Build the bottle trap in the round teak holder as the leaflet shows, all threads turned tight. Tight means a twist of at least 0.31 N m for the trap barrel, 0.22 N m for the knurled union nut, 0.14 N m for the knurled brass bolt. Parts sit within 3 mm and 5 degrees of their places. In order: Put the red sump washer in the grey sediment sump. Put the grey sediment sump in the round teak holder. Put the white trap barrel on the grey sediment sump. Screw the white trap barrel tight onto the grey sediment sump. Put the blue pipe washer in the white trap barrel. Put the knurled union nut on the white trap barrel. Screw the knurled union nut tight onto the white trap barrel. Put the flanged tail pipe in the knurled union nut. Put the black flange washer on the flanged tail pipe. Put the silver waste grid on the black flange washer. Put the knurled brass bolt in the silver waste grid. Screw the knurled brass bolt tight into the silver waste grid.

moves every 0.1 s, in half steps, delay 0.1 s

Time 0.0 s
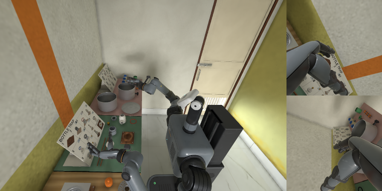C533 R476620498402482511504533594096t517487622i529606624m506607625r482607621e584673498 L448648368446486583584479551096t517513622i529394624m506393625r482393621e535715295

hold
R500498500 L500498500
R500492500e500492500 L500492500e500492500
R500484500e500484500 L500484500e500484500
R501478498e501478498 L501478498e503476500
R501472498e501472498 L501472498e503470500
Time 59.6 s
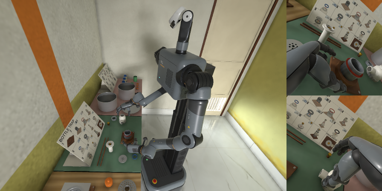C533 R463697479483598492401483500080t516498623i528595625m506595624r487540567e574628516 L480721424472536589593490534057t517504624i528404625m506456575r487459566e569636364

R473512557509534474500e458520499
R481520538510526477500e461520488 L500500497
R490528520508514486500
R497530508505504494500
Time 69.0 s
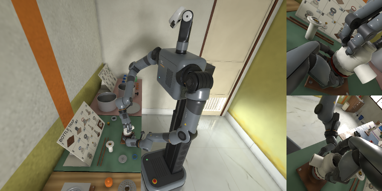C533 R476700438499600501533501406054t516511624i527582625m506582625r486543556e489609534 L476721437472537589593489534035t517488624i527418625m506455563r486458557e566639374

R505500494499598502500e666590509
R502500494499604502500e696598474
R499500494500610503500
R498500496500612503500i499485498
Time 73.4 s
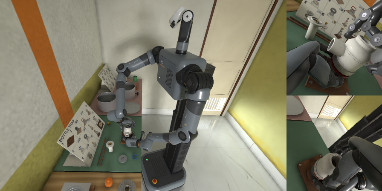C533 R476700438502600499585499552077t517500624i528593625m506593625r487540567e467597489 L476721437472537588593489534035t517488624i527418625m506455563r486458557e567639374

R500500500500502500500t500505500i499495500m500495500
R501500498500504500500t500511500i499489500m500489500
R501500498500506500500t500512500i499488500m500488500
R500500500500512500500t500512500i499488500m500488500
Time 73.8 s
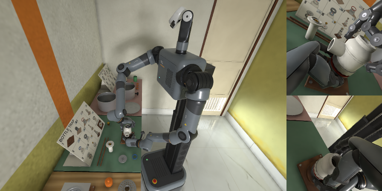C533 R477700438502600499586499551068t517504624i527588625m506589625r487540567e467597490 L476721437472537588593489534035t517488624i527418625m506455563r486458557e567639374

R499500502500534500500t500501500i500499500m500501500
R499500502500560500500t502513500i500495500m500497499r500500498
R499502502500580500500t503525497i499490499m500491498r500500497e501498563
R499500502500594500500t503531495i499485499m500487497
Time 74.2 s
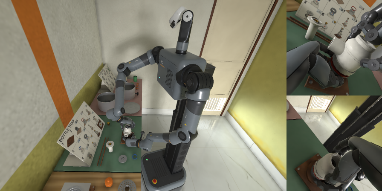C533 R476700438501600499596499528057t516509624i527583625m506583625r487540566e467597495 L476721437472537589593489534035t517488624i527418625m506455563r486458557e567639374

R500500503500602500500t503529495m500487497r500500497e508492586
R502500504500602500500t504531493i498481497m500483496r500500497
R502500504499602502500
R500502503499600502500r500500497e515476574
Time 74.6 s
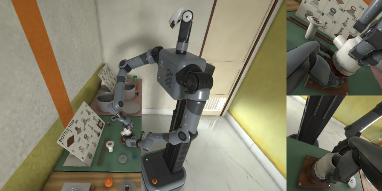C533 R476700438500600500590500457055t515512624i527583625m506582624r487540562e468596512 L476721437472537588593489534035t517488623i527418625m506455563r486458557e567639374

R500502503497582500500
R500500503497566500500
R502500501500558500500t505532494r500501498
R506500499498556499500e561550563
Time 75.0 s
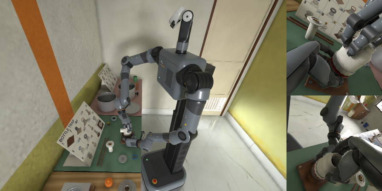C533 R476700438499600499548500412054t516512623i527583624m506582624r487540560e471592524 L476721437472537589593489534035t517488623i527418625m506455563r486458557e567639374

R506500499497556500500
R506500502499560502500t505531494i499484498m500486497r500501498
R504500501499562502500t505530494
R502502497499572502500r500501499
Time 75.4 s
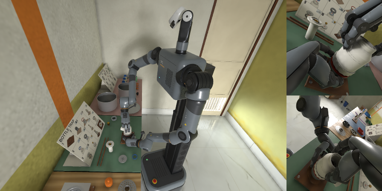C533 R476700438500600500507500400054t516511624i527582624m506581624r487541558e488605537 L476721437472537588593489534035t516488623i527418625m506455563r486458557e567639374

R504502495500582503500t504529494m500487497
R504500498500584503500r500501500
R503500500499584502500t504530494
R500502500499560502500
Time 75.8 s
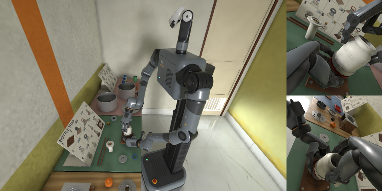C533 R476700439499600500452500412055t516511623i527582624m506581624r486543557e518624539 L476721436472537589593490534035t516488623i527418625m506455563r486458557e567639374

R500502500502526501500
R500500500502506501500
hold
Rt504526496i499486499m500488498
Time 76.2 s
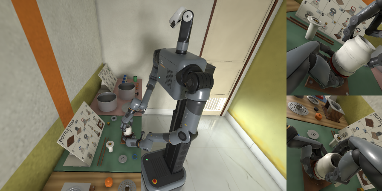C533 R476700439499600501430500429054t516511623i527582624m506581624r486543556e532630534 L476721436472537589593489534035t516488623i527418625m506455563r486458557e567639374

R501500498500498500500t502512499i499494500m500494499
R501500498500496500500t500499500i500501500m500501500
R500500500500494500500
R500500500500492500500t500499500i500501500m500502500
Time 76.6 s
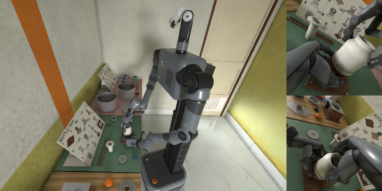C533 R476700439499600501431500428056t516510623i527583625m506582624r486543556e532630534 L476721436472537589593489534035t516488623i527418625m506455563r486458557e567639374

R500496500498474499500t500498500i500502500m500502500
R500488500498448499500t500497500i500504500m500503500
R499484502500428500500t500490500i501509500m500509500r500498504
R499486502501418498500t501491500i501508500m500510500r500497506
